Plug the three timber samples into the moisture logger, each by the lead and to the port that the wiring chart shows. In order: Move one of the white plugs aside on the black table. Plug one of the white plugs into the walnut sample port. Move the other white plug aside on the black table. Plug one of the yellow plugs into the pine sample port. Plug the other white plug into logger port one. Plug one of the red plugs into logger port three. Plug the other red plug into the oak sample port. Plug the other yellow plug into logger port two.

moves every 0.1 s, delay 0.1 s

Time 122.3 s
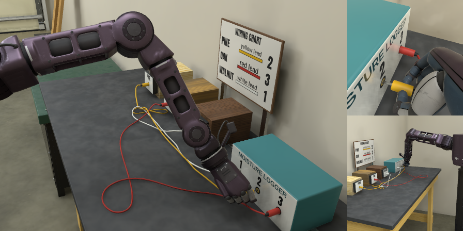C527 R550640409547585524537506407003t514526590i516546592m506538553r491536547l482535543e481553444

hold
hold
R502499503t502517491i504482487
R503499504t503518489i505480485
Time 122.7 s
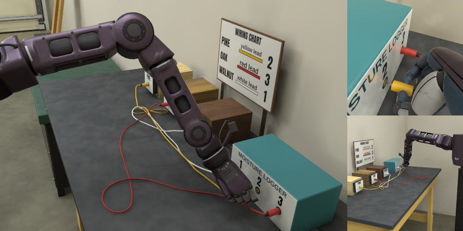C527 R551640409547585524537505407003t513526590i516546592m506538553r491536547l482535543e481554444

R504499505t503519489
R505500506
R506500506
R505499505
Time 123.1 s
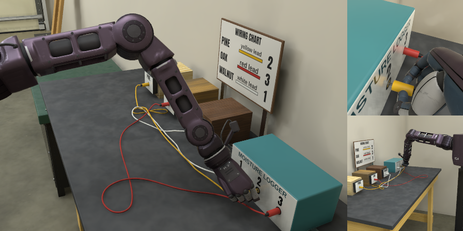C527 R552640410547585524537506407003t513527590i515546592m506538553r491536547l482535543e481555444

R506499506
R507499506
R507500507
R507499507
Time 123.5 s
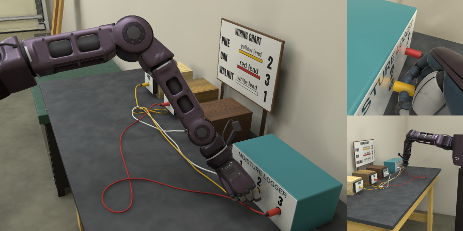C527 R553640410546585524537506407002t512527590i515547592m506538553r491536547l482535543e481556445

R507499507
R507500507
R502499504
R499499502
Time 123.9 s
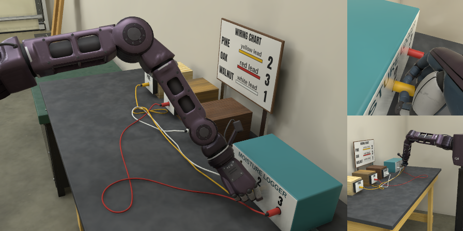C527 R554640411546585523537506407002t511527590i515547592m506538553r491536547l482535543e481557445

R497499501
R496499501
hold
hold
